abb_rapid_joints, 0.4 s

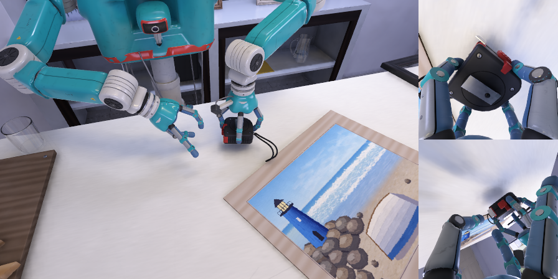R joints 66 29 -63 82 92 -47 -30, 509 47 97, 8 74 -67, 8 66 75, 22, tips 0 -18 123, 93 0 111, 0 17 123, -93 0 111. L joints 83 46 -87 91 -89 74 -51, 488 182 58, 0 1 -100, -38 -93 0, 76, tips 0 51 123, 55 0 123, 0 -39 123, -30 0 123. Torso joints 471. Camera 983 -11 532, -70 14 -71, 23 97 -4
T_ROB_R: MoveAbsJ [65.8,29.4,-63.1,82.4,92.3,-46.8,-30.1], vmax, fine, tool0;
T_ROB_R: g_MoveTo 21.7;
T_ROB_R: Set_thumb [0.0,-17.8,122.8];
T_ROB_R: Set_index [93.0,0.0,111.4];
T_ROB_R: Set_middle [0.0,17.2,123.1];
T_ROB_R: Set_ring [-93.0,0.0,111.4];
T_ROB_L: MoveAbsJ [82.6,46.3,-87.5,91.2,-89.1,73.9,-51.1], vmax, fine, tool0;
T_ROB_L: g_MoveTo 76.3;
T_ROB_L: Set_thumb [0.0,50.8,122.8];
T_ROB_L: Set_index [54.6,0.0,123.4];
T_ROB_L: Set_middle [0.0,-38.8,123.0];
T_ROB_L: Set_ring [-30.3,0.0,122.6];
Set_torso [471.3];

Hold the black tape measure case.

T_ROB_R: MoveAbsJ [68.1,17.6,-63.1,66.9,92.6,-46.2,-35.5], vmax, fine, tool0;
T_ROB_R: g_MoveTo 22.1;
T_ROB_R: Set_thumb [0.0,-18.0,123.6];
T_ROB_R: Set_index [96.5,0.0,108.0];
T_ROB_R: Set_middle [0.0,17.6,123.2];
T_ROB_R: Set_ring [-96.5,0.0,108.0];
T_ROB_L: MoveAbsJ [81.5,50.5,-87.2,91.4,-89.0,73.5,-60.7], vmax, fine, tool0;
T_ROB_L: g_MoveTo 61.3;
T_ROB_L: Set_thumb [0.0,16.1,114.3];
T_ROB_L: Set_index [5.4,0.0,110.5];
T_ROB_L: Set_middle [0.0,3.3,102.3];
T_ROB_L: Set_ring [8.5,0.0,98.7];
